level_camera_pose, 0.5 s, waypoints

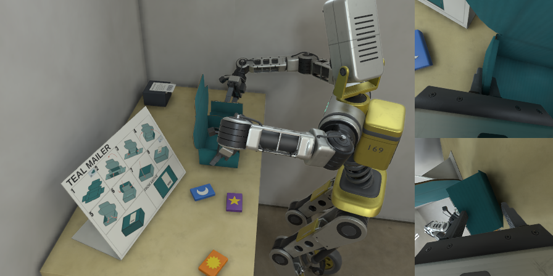R 98 871 1350, -32 52 -79, 26 85 45, 76. L 24 936 1054, -48 87 6, 14 0 99, 9. Base. Camera 960, 0 62 79, 100 0 0
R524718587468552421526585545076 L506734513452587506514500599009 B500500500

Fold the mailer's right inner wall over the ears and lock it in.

R519718572468553422508584553076 L506734514451587507513500599007
